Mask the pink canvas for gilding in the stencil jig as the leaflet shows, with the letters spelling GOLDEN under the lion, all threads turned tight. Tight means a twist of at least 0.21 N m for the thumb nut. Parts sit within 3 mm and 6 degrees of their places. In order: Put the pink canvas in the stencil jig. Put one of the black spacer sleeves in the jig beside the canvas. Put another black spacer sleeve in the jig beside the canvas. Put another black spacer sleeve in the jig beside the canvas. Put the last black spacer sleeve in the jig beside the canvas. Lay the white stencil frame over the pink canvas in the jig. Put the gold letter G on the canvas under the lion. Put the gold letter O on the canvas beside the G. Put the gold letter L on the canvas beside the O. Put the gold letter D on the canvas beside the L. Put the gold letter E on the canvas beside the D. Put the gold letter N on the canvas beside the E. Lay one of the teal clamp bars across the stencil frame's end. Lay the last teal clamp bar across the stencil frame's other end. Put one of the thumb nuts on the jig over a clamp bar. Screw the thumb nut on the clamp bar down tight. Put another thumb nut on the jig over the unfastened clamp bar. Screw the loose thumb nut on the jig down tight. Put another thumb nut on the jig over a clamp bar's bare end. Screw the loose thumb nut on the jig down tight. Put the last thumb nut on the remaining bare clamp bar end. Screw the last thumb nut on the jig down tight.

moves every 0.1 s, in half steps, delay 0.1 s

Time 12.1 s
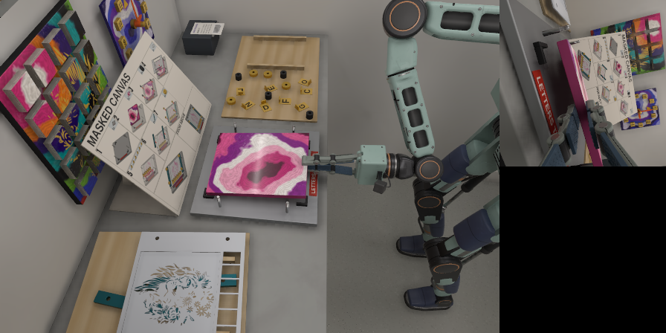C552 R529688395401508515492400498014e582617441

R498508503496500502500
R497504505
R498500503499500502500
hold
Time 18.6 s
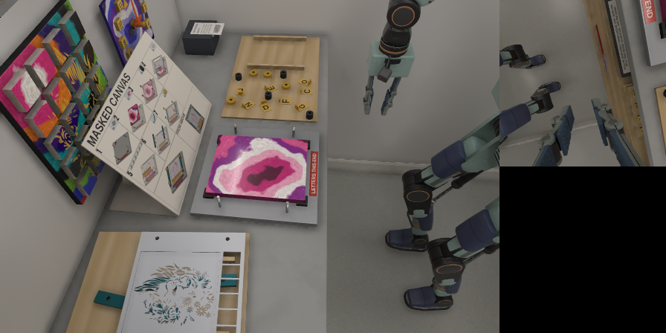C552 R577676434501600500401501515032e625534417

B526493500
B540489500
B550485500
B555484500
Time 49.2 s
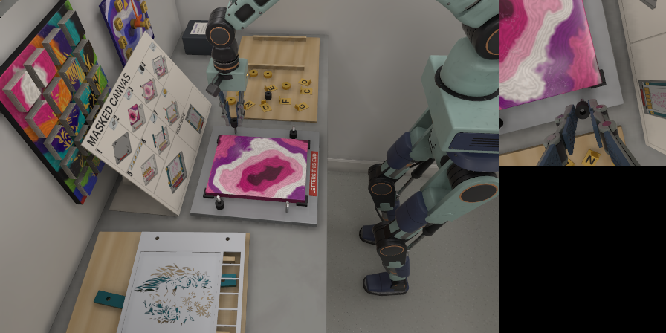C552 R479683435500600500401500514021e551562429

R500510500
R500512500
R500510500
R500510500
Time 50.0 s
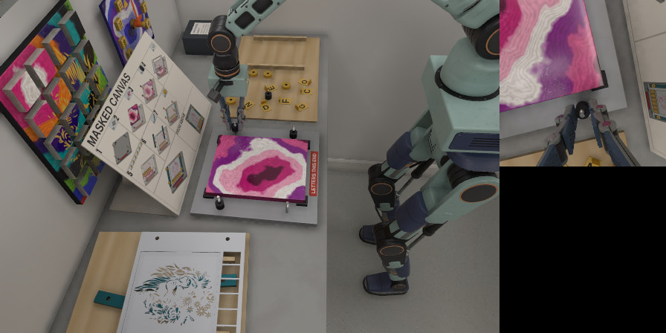C552 R479687435500600500401500514021e549565429

R500510500
R501510498
R500510500
R500510500
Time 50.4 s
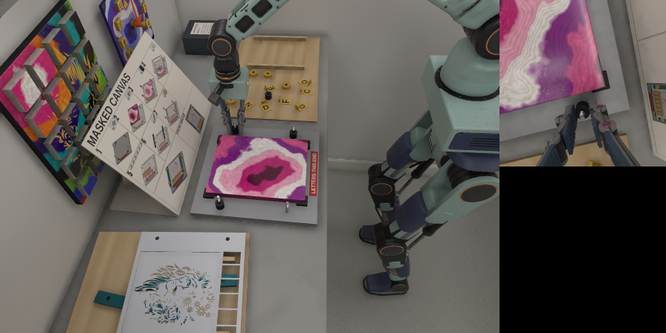C552 R479690435500600500401500514021e549566429

R500508500
hold
hold
R500502500498500499500
hold
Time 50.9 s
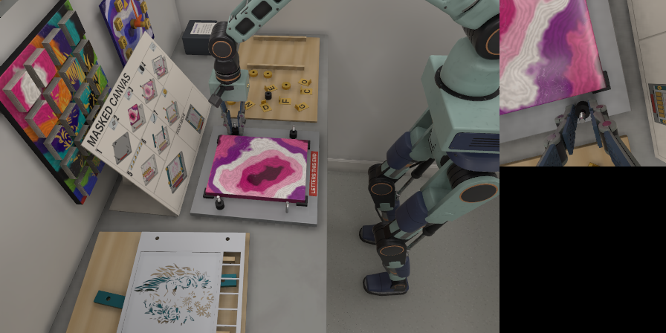C552 R479690435500600500401500514021e548567429

R500502500500500500511
hold
hold
hold
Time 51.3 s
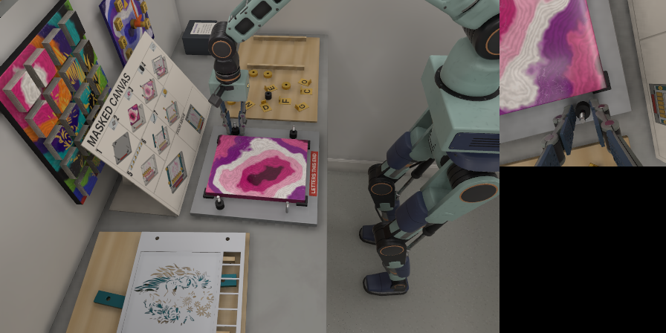C552 R479691435500600499401501514032e548567429

R500486500
R500462500
R505444508
R516442524e526462504
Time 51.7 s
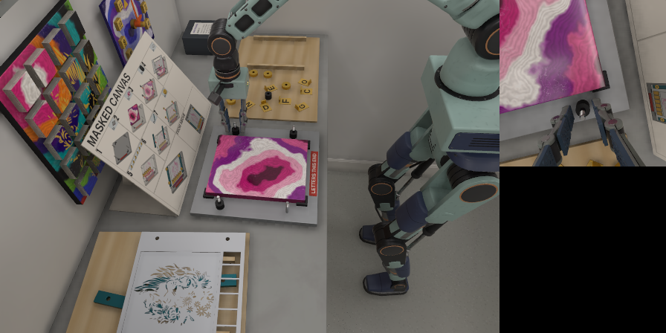C552 R479685435500600500401500514032e551563429

R529456547
R546480569
R555496585
R554500586
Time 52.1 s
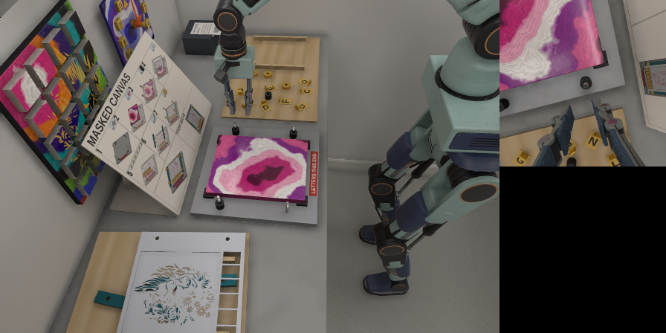C552 R487678447500600499401500514032e557555435

R554500586
R556500588
R553506581
R545514571
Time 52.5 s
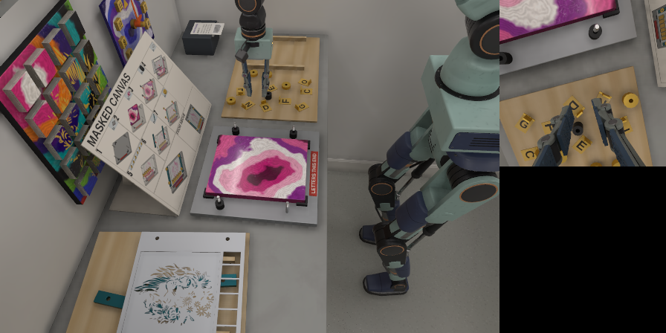C552 R499678466500600499401500514032e563551445

R532526554
R518538528
R506534509
R500516500
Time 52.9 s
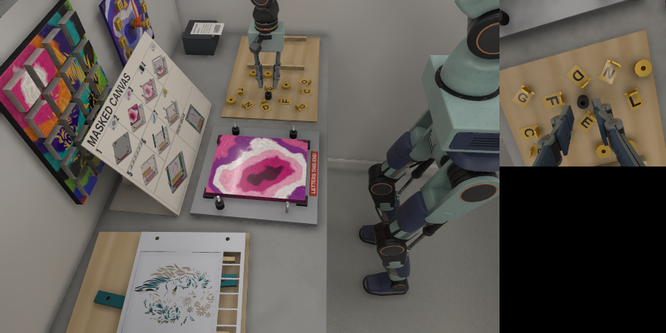C552 R505684475500600499401500514032e562554450

hold
hold
R499514502
R497530501
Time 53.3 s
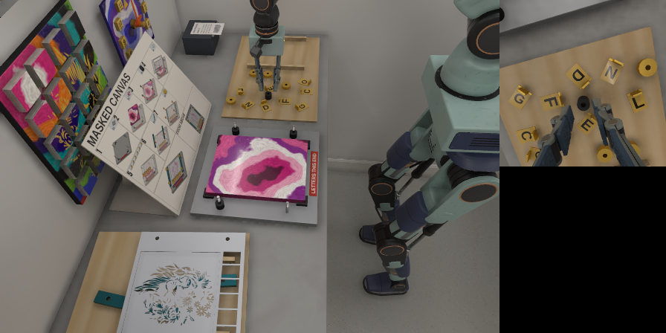C552 R505686475500600499401500514032e562554450

R498534499
R500530500e483516496
R500518500e489510495
hold
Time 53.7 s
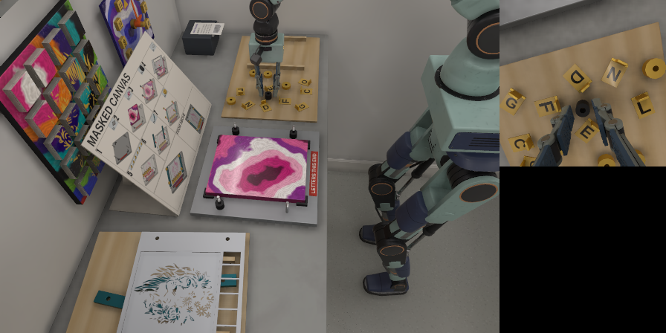C552 R505692475501600499401501514032e558558450

hold
R500498500500500500481
hold
R500500500
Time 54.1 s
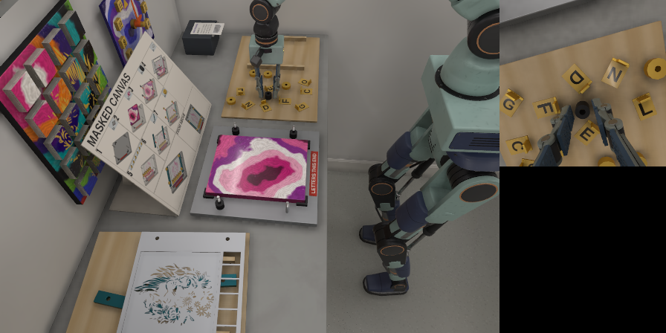C552 R504693475500600499401501514026e559558450

hold
R500496500
R500472500
R502444494
